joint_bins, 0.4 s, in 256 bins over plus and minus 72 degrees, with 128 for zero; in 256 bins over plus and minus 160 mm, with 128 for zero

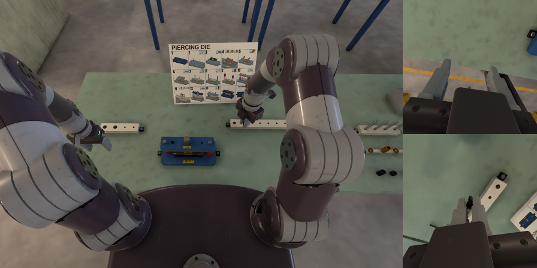R joints -1 26 36 90 -1 27 -125, 445 -185 1035, 1 -1 -100, 80 60 0, 12. L joints 35 11 48 96 0 26 -35, 330 380 1054, -1 0 -100, 0 -100 0, 63. Torso joints 875. Base. Head -1 61. Camera 8 0 1733, 48 -1 -88, -1 -100 0

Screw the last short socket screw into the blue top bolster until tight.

98 122 131 136 127 124 109 0 128 128 128 128 128 128 128 171 128 128 128 128 128 128
